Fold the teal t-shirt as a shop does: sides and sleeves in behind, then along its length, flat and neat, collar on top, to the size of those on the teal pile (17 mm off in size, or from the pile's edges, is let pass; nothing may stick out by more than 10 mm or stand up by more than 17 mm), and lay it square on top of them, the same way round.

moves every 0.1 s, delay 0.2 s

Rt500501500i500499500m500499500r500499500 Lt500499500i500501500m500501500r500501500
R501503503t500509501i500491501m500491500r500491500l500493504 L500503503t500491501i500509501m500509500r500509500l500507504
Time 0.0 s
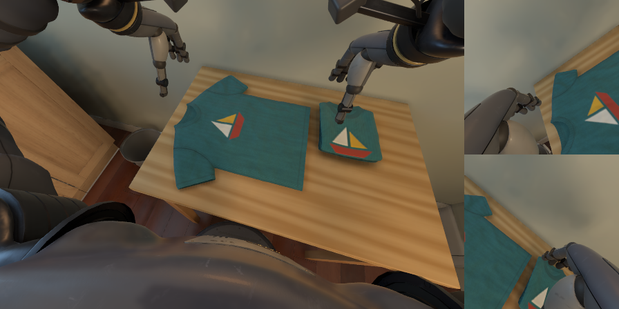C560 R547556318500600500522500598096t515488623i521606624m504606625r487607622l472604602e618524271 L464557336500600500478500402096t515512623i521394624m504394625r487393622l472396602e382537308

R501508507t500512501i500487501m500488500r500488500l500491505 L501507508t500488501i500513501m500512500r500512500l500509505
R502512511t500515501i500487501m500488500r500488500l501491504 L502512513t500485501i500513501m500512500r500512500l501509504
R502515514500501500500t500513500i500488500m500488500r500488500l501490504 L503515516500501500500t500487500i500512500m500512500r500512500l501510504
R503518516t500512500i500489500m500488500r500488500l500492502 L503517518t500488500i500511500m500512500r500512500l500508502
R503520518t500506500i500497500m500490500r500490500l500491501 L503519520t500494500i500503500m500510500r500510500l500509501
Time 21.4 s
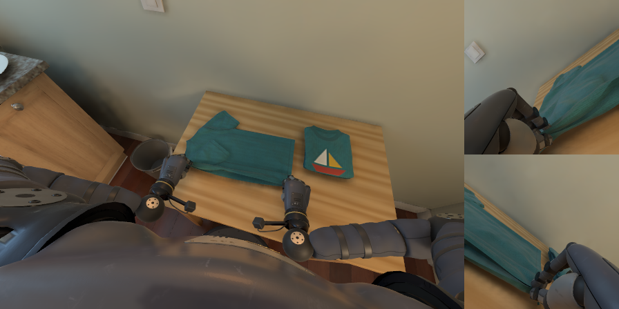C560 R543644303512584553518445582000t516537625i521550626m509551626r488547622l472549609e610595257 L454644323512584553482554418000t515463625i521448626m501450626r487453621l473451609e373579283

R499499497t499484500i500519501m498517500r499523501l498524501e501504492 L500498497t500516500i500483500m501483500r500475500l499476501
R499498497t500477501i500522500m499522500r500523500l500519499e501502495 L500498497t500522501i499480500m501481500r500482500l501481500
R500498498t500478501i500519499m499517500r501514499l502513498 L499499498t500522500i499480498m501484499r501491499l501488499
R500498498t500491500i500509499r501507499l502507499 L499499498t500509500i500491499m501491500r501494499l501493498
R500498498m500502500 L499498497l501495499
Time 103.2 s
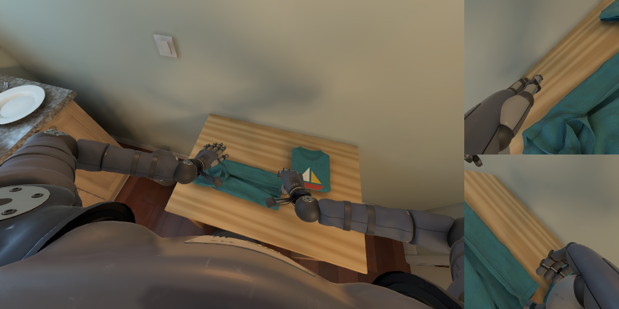C560 R546667312500598518501482598040t515519624i521574626m504575625r488575622l473577609e615590255 L475667331503600508459509409030t556396574i527356597m504346602r483356598l460377585e391585303

L505514495504496499500t501500500
L505516495505495498500
L506517494506494498500
L506518494506494498500t499500500
L506518494505494498500e514518493
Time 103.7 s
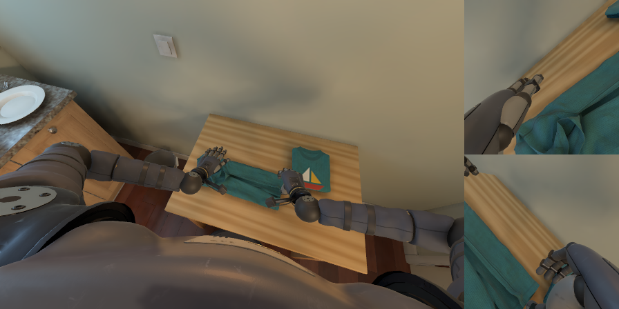C560 R546667312500598518501482598040t515519624i521574626m504575625r488575622l473577609e615590255 L477675329505599515467516407030t557397574i527356597m504346602r482355597l460377585e394592300

L505517494504494498500t498499500e514516494
L505516494504495499500
L504513496504496499500
L503510497503497499500t499500500
L502505498
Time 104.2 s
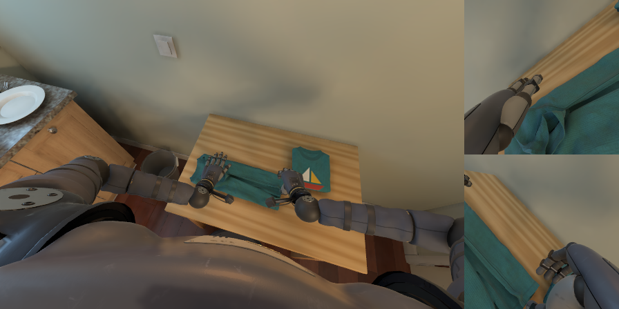C560 R546667312500598518501482598040t515519624i521574626m504575625r488575622l473577609e615590255 L480684326506597524477525406030t556396574i527356597m504346602r482355597l460377585e401602295

hold
L500500500t501500500
hold
L500501499501500500500
L501503499
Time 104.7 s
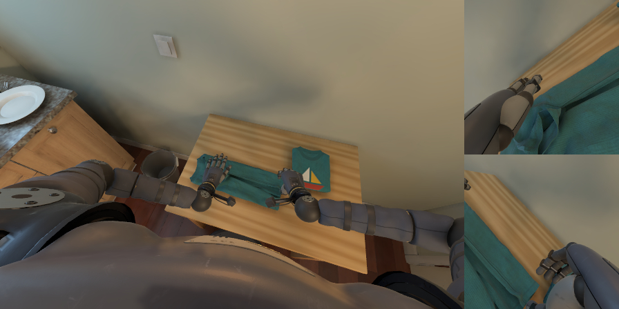C560 R546667312500598518501482598040t515519624i521574626m504575625r488575622l473577609e615590255 L481686326506596526479527406030t556396574i527356597m504346602r482355597l460377585e403605294

L502506499501500500500t501500500
L502509499501500500500
L502510499502500500500t499500500
L502510499502500499500t497499500
L502510499502500499500t496499500
